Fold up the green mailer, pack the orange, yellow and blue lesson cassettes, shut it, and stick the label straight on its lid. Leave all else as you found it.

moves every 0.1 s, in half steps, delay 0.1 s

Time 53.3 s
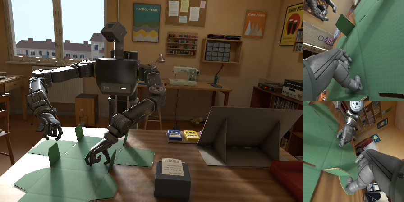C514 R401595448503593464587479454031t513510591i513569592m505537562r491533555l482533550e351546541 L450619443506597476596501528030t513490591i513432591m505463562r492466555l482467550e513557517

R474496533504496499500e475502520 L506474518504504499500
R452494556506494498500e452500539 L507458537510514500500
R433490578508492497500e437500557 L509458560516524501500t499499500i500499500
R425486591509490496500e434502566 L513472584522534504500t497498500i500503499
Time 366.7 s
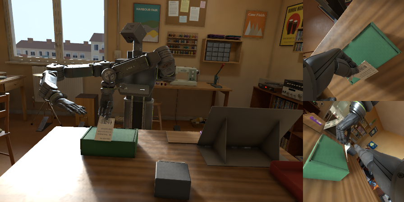C514 R413583481536591480580459456023t547587563i522618585m503627588r486621582l466604571e356541569 L452581483496569428503428431000t513465605i517457606m503455605r489461602l477460591e516508521

R518518502i500503496 L500558562477504499500e514534485
R538534502 L499558560477504499500e508534487
R556550502 L497552551480506500500e505538487
R566556502 L499544543486506500500e502534489
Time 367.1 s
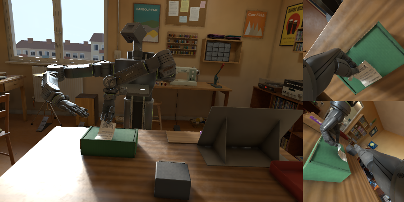C514 R419587480536591481580459456023t547587563i522618584m503627589r486621582l466604571e357543566 L452590492494559419501419441000t513465605i517457606m503455605r489461602l477460591e517512519

R563554502 L498528528
R554546503497500500500i500499500
R532530504 L499504506497500500500
Ri501503497
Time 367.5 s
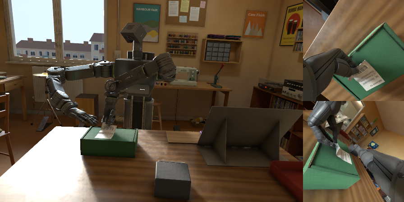C514 R428595480536591480580459456022t547587563i522617586m503627589r486621582l466604571e359546563 L452593495493556417501417444000t513465605i517457606m503455605r489461602l477460591e516515519

R502504503500500500500
hold
Ri500500499
R500502503i500500499
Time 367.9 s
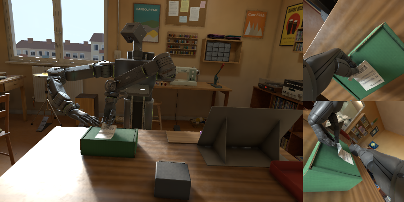C514 R429596480536591480580459456024t547587563i523620583m503627589r486621582l466604571e360546562 L452593495493555417501417444000t513465605i517457606m503455605r489461602l477460591e516515519

hold
Ri500499500 L498502504
Ri500503496
hold
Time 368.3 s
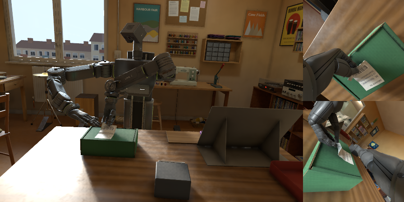C514 R429596480536591480580459456022t547587563i522616586m503627589r486621582l466604571e360546562 L452593495493555417501417444000t513465605i517457606m503455605r489461602l477460591e516515519

hold
L497500502500496500500
L494500502500492500500
Ri500499500 L492500503500488500500
